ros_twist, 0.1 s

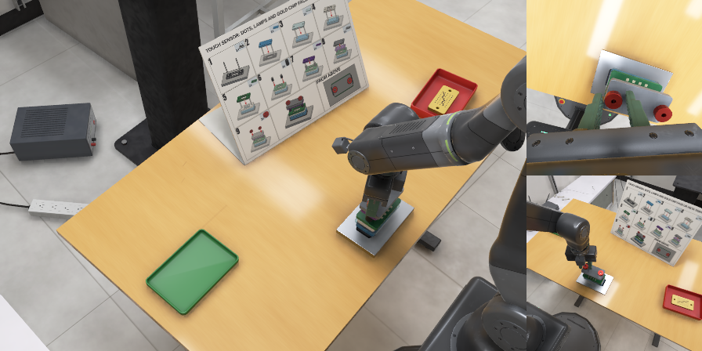R 400 -77 895, 0 0 -100, 40 -92 0, 32. Base. Camera 133 565 1863, 40 -45 -80, -75 -66 0

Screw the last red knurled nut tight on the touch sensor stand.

twist: {linear: {x: 0.000, y: 0.005, z: -0.003}, angular: {x: 0.00, y: 0.00, z: 0.56}}
gripper: {position: 0.038}
cmd_vel: {linear: {x: 0.000, y: 0.000}, angular: {z: 0.00}}
